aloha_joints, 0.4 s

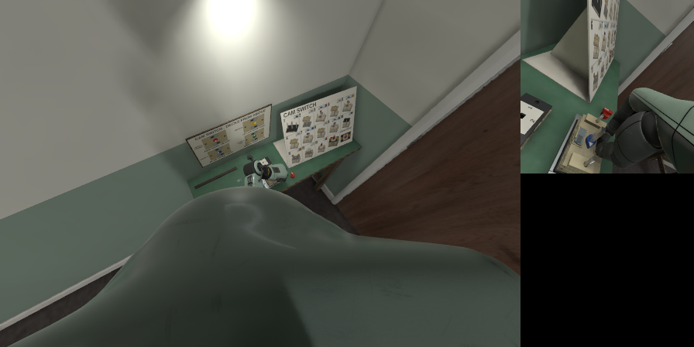R joints 10 0 92 -39 -80 75, 491 -197 63, 1 -6 -100, 14 -99 6, 0, tips 20 43 149, 22 66 150, 8 52 83, -13 50 73. Torso joints 805. Camera 92 -14 965, 44 -10 -89, -22 -98 0
[0.174, -0.004, 1.605, -0.675, -1.393, 1.312, 0.00, 0.020, 0.043, 0.149, 0.022, 0.066, 0.150, 0.008, 0.052, 0.083, -0.013, 0.050, 0.073, 0.805]

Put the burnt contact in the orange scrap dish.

[0.174, -0.008, 1.656, -0.671, -1.429, 1.283, 0.00, 0.020, 0.048, 0.148, 0.022, 0.062, 0.149, 0.008, 0.052, 0.083, -0.013, 0.050, 0.073, 0.805]
